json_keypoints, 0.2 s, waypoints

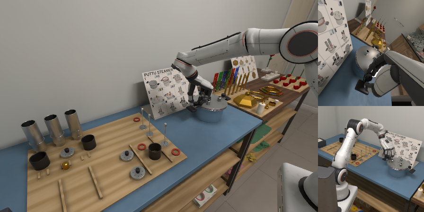R 626 -266 132, 0 0 -100, -51 -86 0, 36, tips 21 38 176, 33 95 178, 9 95 178, -14 57 94, -30 56 84. Base. Camera 383 532 571, 46 -73 -50, -84 -54 2
{"arm": {"points": [625.7, -266.9, 251.6, 639.9, -242.3, 131.7, 611.6, -290.4, 131.5], "thumb": [20.8, 37.8, 176.4], "index": [33.4, 95.1, 177.5], "middle": [9.2, 94.8, 177.7], "ring": [-13.7, 57.0, 94.0], "little": [-30.3, 55.8, 84.4]}, "base": [0.0, 0.0, 0.000]}

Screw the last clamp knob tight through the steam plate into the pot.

{"arm": {"points": [625.5, -267.0, 251.6, 619.8, -238.8, 131.7, 631.6, -293.9, 131.5], "thumb": [20.9, 37.7, 176.4], "index": [33.4, 95.2, 177.6], "middle": [9.2, 95.7, 177.7], "ring": [-13.7, 57.0, 93.5], "little": [-30.6, 55.9, 84.4]}}
